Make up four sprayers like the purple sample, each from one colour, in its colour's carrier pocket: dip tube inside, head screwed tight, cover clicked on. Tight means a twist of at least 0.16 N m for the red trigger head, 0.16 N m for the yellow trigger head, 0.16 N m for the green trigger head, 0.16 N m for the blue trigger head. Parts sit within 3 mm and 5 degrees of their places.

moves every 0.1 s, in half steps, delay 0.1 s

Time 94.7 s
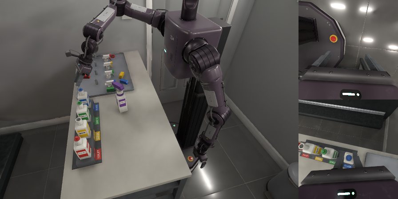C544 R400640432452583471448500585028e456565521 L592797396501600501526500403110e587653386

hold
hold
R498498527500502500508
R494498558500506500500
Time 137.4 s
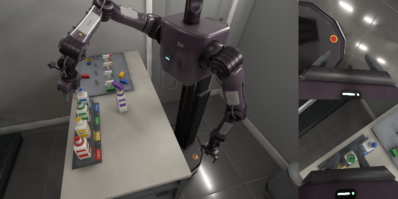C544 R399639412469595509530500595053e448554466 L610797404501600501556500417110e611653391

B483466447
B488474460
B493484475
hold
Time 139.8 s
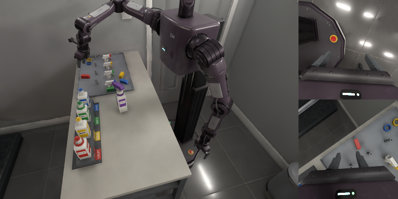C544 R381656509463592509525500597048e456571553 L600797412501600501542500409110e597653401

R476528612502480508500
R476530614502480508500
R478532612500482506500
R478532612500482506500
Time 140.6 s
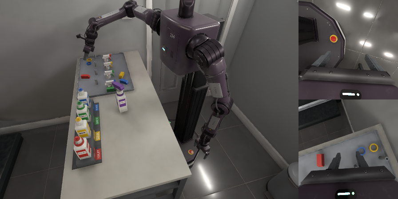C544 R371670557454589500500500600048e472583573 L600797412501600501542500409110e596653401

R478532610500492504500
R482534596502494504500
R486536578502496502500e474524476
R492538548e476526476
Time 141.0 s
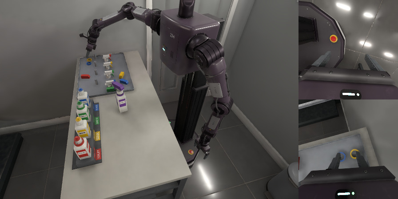C544 R366678580452588497494500600048e469586571 L600797412501600501542500409110e596653401

R498536522e482526482
R500518504e490514490
R504504500
hold
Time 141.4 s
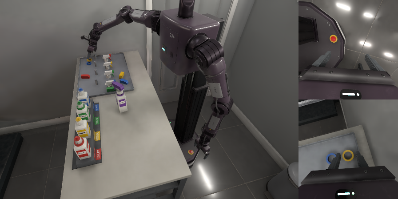C544 R365684585453588497494500600048e465590567 L600797412501600501542500409110e596653401

hold
hold
hold
R502496496
hold
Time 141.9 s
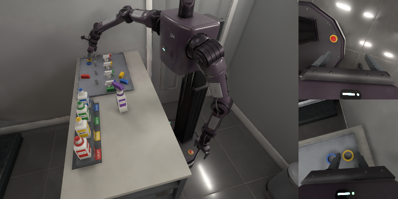C544 R365684585452588497494500600048e465590567 L600797412501600501542500409110e596653401

hold
hold
R504508498
R502518498
R502522498
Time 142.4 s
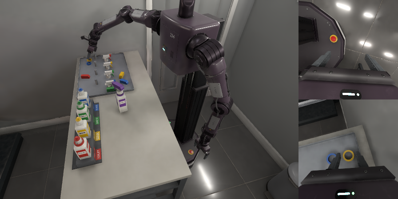C544 R365685585452588497494500600048e465591567 L600797412501600501542500409110e596653401

R502522498
R504514500
R502506500
hold
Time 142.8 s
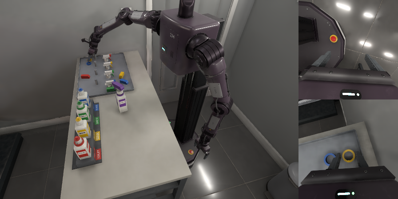C544 R365690584452588497494500600048e464593565 L600797412501600501542500409110e596653401

hold
R504496498498500500460
R504496500498500500460
R504498500500500502460
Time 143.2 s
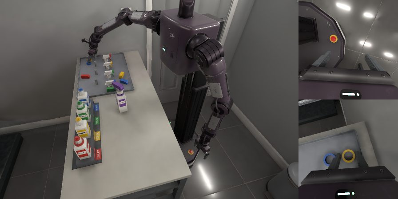C544 R365690584452588496494501600048e464594565 L600797412501600501542500409110e596653401

hold
R502498498500500500460
R502496500500500500490
R502496498500500500490
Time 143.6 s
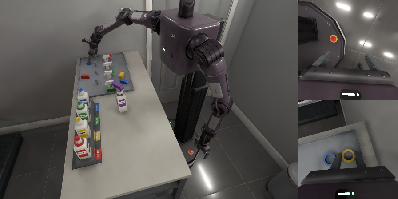C544 R365690584452588496494501600040e464594565 L600797412501600501542500409110e596653401

R502498498500500500490
hold
R504496500
hold
hold
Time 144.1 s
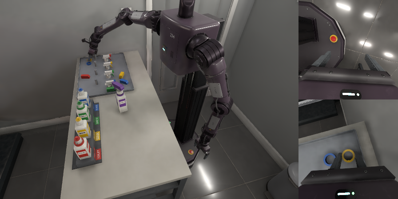C544 R365690584452588496494501600040e464594565 L600797412501600501542500409110e596653401

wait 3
R504472494
R506446486502500500500
R512430464
R520428434500498500500
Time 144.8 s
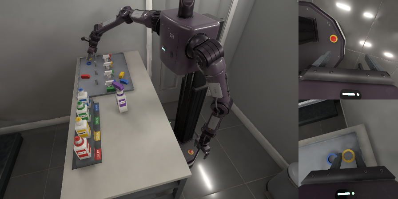C544 R365685583452588497494500600040e466590568 L600797412501600501542500409110e596653401

R526434408500496500500
R528442390500496500500
R530448384500494500500
R530452382498494498500
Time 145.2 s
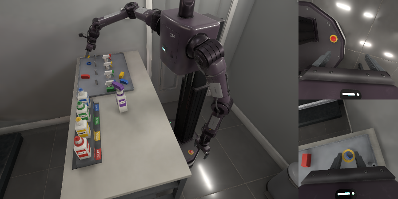C544 R371669561451587496491500600040e476586575 L600797412501600501542500409110e596653401

R530452384498494498500
R530450382500492500500
R530450382500490500500
R532450382500490500500e476484480
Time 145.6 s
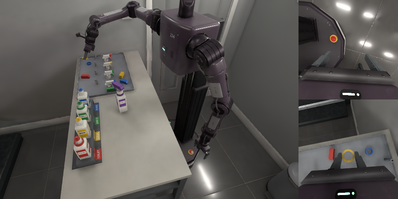C544 R377658535452587493486500599040e474584574 L600797412501600501542500409110e596653401

R532452384500490500500e468478474 Le502500498
R530452384500488500500
R530452384500488500500
R532454382500488498500
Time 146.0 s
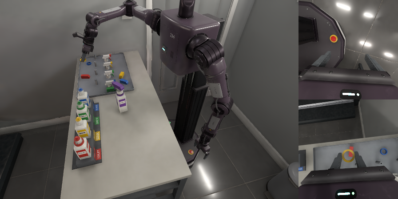C544 R382649512452587490478500598040e468581570 L600797412501600501542500409110e597653401

R532460380500486498500
R532464378500486500500e456472442
R534470378500486500500e456468432
R534476378500486500500e458470426
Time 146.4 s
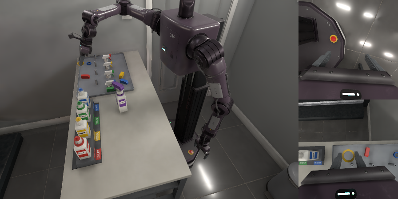C544 R388640486454588485469500595040e458575558 L600797412501600501542500409110e597653401

R534482378500486500500e462476422
R534488376498486500500e464482412
R534492376498486500500e468488406
R532494376500488500500e474488402
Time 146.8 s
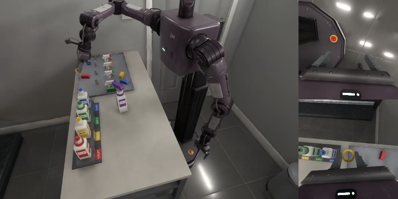C544 R395637458456588480459500591040e449570541 L600797412501600501542500409110e597653401

R534498376500488500500e480492396
R534500376498490502500e490490396
R534498378498490502500e498492392
R534496378500490500500
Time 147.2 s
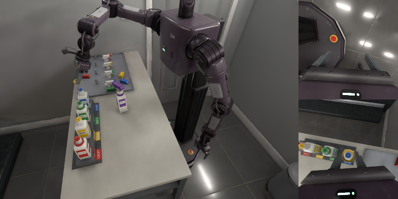C544 R401637430458588476451500587040e445567518 L600797412501600501542500409110e597653401

R534498378500492500500
R532500380500494500500
R532498380498494502500
R532502384498494502500
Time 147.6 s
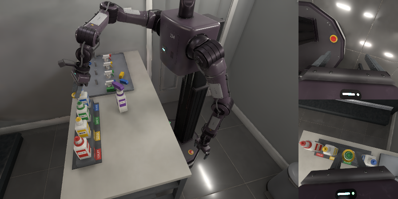C544 R409637398460588474445500584040e450568485 L600797412501600501542500409110e597653401

R528512404
R520520426498496500500
R510530458
R502536488
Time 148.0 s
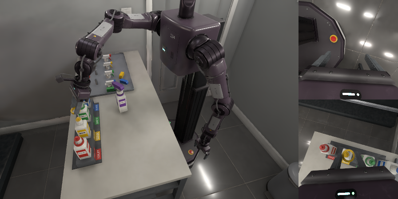C544 R414639379461588473442500582040e458571470 L600797412501600501542500409110e597653401

R498522502
hold
R504498504
hold
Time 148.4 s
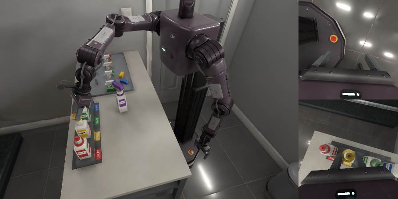C544 R414645377461588472442500582040e459574468 L600797412501600501542500409110e597653401

R502500504
R500506506
R502514508
R502518508
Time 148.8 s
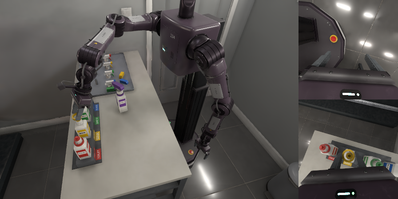C544 R414645377461588472442500582040e458575468 L600797412501600501542500409110e597653401

R500520506
R500516504
R502514502500500502500
R502516502
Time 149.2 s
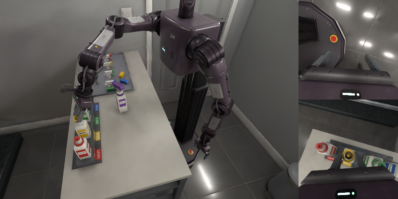C544 R414650377461588472442500582040e458577468 L600797412501600501542500409110e597653401

R502520504
R500520504
R500518504
R502516502
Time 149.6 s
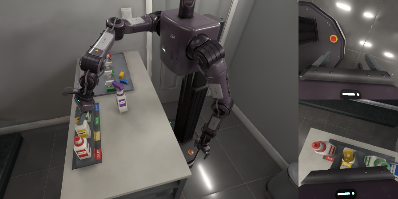C544 R414654377460588472442500582040e457579468 L600797412501600501542500409110e597653401

R502514502
hold
hold
hold
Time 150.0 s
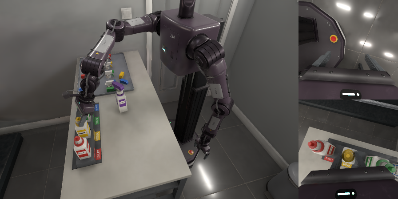C544 R414657377460587472442500582040e458581468 L600797412501600501542500409110e597653401

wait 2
R500500506
R500500508
R500500508
hold
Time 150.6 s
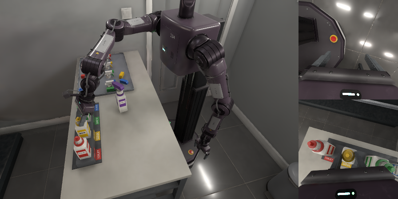C544 R414657378460587472442500582040e457581468 L600797412501600501542500409110e597653401

hold
R502500504500500500515
R502500504500500500513
hold
hold
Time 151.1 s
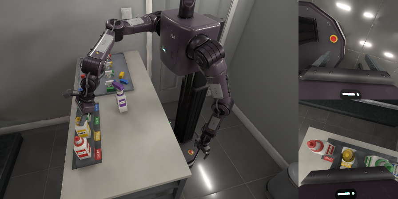C544 R414657378460587472442500582053e457581469 L600797412501600501542500409110e597653401

hold
hold
hold
R500470502
R500444506500500500504
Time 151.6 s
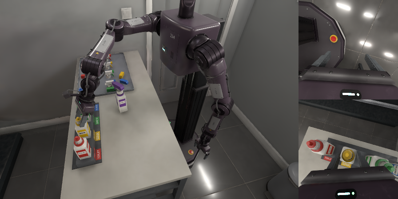C544 R414657378461588472442500582053e457581469 L600797412501600501542500409110e597653401

R498432518500502500500
R494434536500504500500
R484450568502504498500
R474470598502506498500e462468582
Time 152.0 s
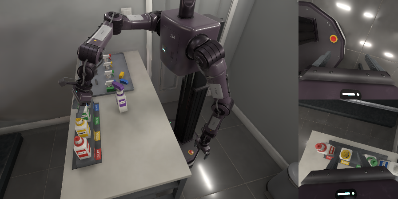C544 R413643383460588473444500583057e455573473 L600797412501600501542500409110e597653401

R470486618500508498500e458478600
R468496628502510496500
R468500630502510496500
R470500628502510496500
